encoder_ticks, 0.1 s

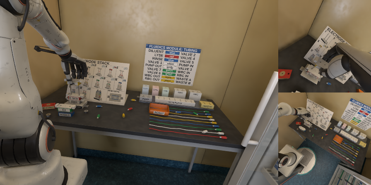R joints -17 -4 118 -32 32 25, 602 147 177, 8 0 -100, 100 2 8, 34, tips 23 45 178, 31 102 182, 5 101 182, -18 116 173, -39 118 155. Torso joints 463. Base. Camera -233 -302 500, 92 4 -39, 8 -99 9
1850,2008,3386,1686,2414,2338,34,23,45,178,31,102,182,5,101,182,-18,116,173,-39,118,155,463,0,0,2048

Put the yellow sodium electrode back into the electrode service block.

1850,2011,3391,1681,2405,2348,19,22,63,173,30,93,181,6,91,179,-18,116,173,-39,119,155,463,0,0,2048
